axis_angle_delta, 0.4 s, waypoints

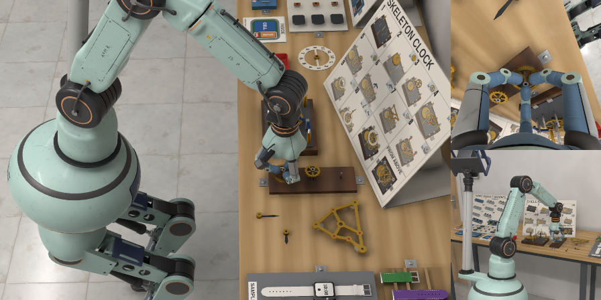R 406 -169 36, 0 0 -100, -36 93 0, 14, tips 0 -15 133, 13 7 133, -13 7 133. Base. Camera 302 -1231 1315, -2 66 -75, 100 -2 -4

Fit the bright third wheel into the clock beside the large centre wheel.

position: 0.0 0.0 0.0; gripper: 0.0; thumb: 0.0 0.7 0.0; index: -0.6 -0.3 0.0; middle: 0.6 -0.3 0.0
base: 0.0 0.0 0.0
